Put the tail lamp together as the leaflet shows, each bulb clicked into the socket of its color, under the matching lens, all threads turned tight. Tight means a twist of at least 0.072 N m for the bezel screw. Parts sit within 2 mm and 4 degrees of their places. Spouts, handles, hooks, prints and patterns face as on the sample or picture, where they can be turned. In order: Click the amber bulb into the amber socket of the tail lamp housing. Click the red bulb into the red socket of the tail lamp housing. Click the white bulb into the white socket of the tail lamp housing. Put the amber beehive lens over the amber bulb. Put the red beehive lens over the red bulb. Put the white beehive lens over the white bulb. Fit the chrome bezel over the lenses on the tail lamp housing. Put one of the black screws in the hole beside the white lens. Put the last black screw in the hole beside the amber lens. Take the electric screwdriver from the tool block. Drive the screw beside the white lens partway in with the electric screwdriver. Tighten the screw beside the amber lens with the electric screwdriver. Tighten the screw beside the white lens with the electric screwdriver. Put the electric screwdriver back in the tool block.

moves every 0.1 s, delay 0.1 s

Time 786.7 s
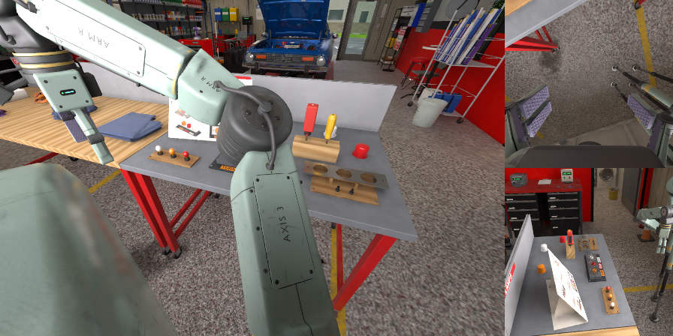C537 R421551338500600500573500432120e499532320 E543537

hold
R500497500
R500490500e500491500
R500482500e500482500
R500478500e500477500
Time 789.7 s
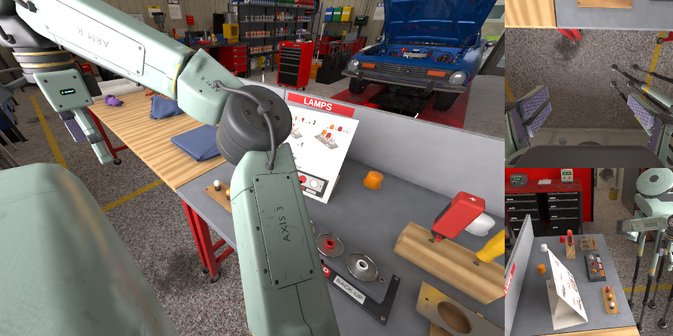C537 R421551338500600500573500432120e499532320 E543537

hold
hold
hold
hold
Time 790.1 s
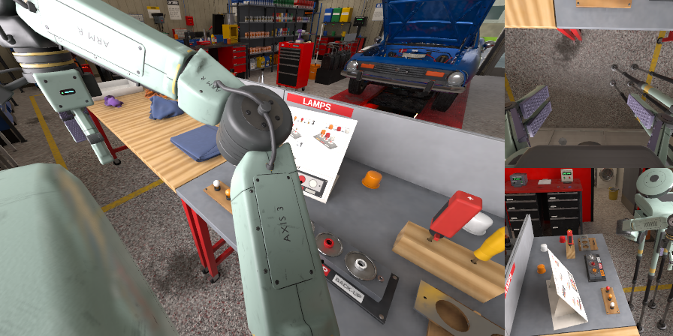C537 R421551338500600500573500432120e499532320 E543537

hold
E498500
E481504
E451511
E418519
E394524
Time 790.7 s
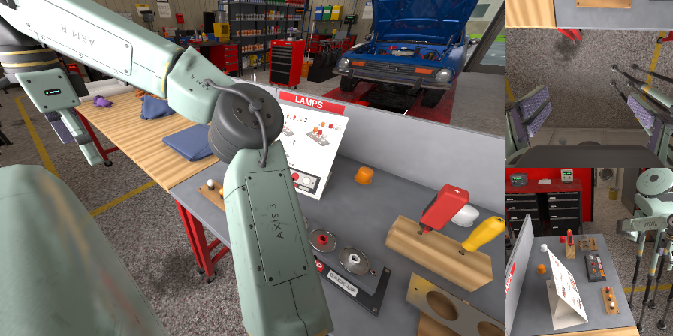C538 R414551333500600500577500437120e493532320 E539538

E389525
E404521
E437514
hold
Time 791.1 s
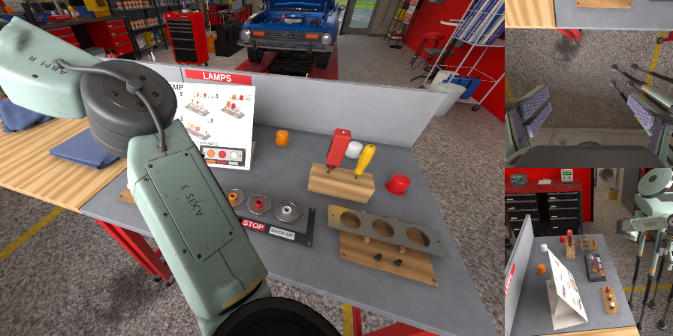C544 R380549288500600500597500475120e457530310 E514544

hold
hold
hold
hold
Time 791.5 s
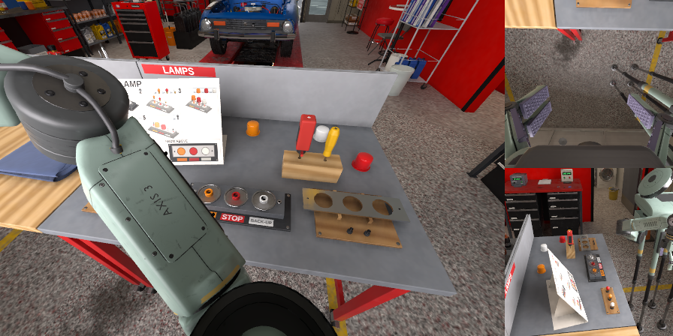C545 R374549275500600500599500486120e449530305 E508545

hold
R502504504500500500460
R504508510500500500460
R507516521500500500460
R510523529500500500460
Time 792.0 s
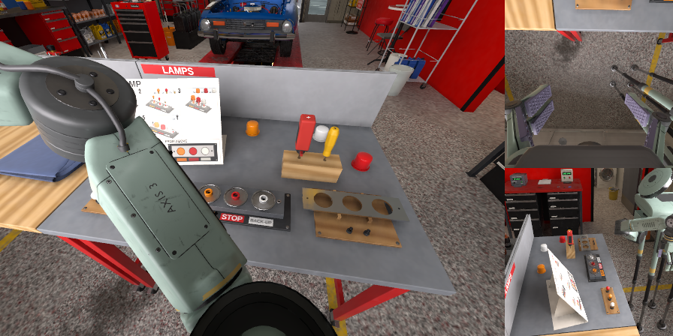C545 R375551278500600500599500487111e450530307 E508545

R513529537500501500460
R515532541500500500460
R515532540500500500460
R515533541500500500465
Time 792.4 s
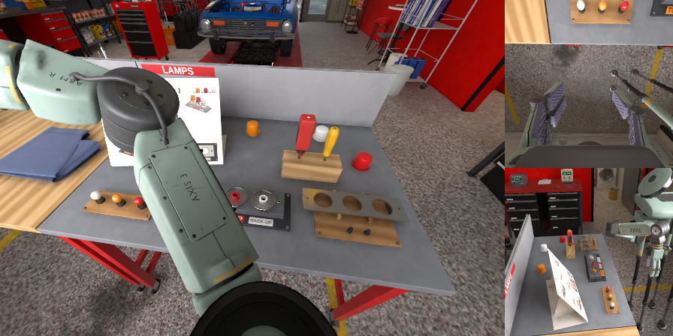C545 R381564293500600500599500486075e459537319 E508545

R515533542
R515532542
R515533542500501499500
R515533542
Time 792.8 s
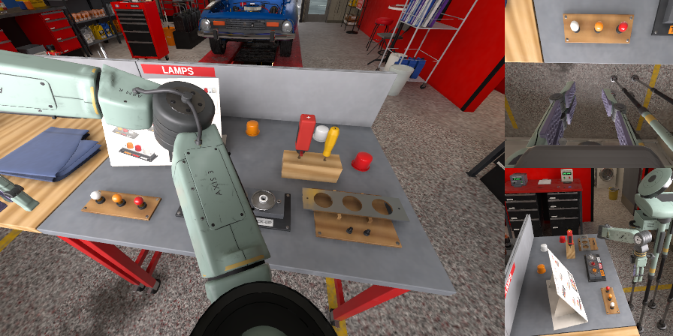C545 R387577310500600500599501486045e469545329 E508545

R514533540
R514532540e525508510
R515532541e525505508
R515532540
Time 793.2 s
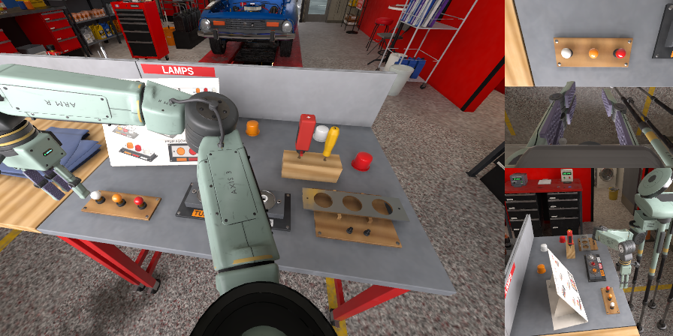C545 R394591328500600500599500485045e479552335 E508545

R512534533
R509534525
R505527514
R502517505
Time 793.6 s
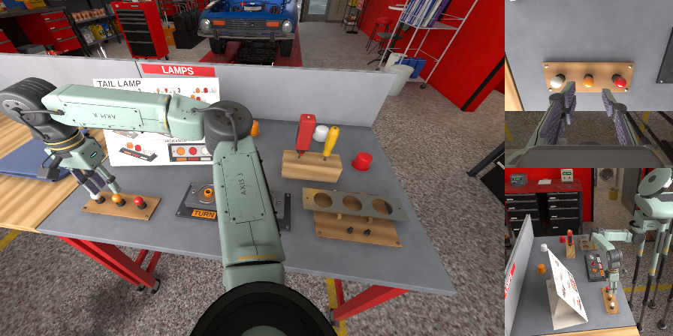C545 R398605340500600500599500485045e487558338 E508545

R500508500
hold
hold
hold
R500504500500500500486
